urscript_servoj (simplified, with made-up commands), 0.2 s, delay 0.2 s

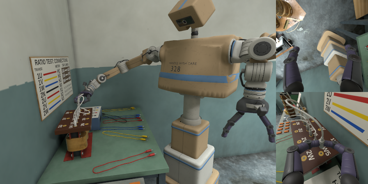R joints 20 72 -37 60 -14 44 148, 485 -551 238, 81 46 -36, 49 -87 0, 6, tips 0 -12 129, 0 10 129. L joints 120 56 -128 141 -69 0 -72, 251 330 237, 0 0 -100, 47 -88 0, 126, tips 0 75 146, 0 -74 147. Torso joints 584. Base. Camera 880 400 531, -69 -69 -23, -70 71 -3
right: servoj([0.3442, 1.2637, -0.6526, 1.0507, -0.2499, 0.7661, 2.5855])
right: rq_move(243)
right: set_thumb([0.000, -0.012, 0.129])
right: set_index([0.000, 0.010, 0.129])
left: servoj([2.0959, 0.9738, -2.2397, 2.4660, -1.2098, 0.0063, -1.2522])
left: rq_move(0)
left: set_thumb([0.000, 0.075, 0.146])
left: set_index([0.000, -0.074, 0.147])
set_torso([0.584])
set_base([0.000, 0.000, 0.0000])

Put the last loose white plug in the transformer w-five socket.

right: servoj([0.3529, 1.2494, -0.6629, 1.0338, -0.2520, 0.7646, 2.5707])
right: rq_move(255)
right: set_thumb([0.000, 0.002, 0.119])
right: set_index([0.000, -0.012, 0.113])
set_base([0.000, 0.000, 0.0004])
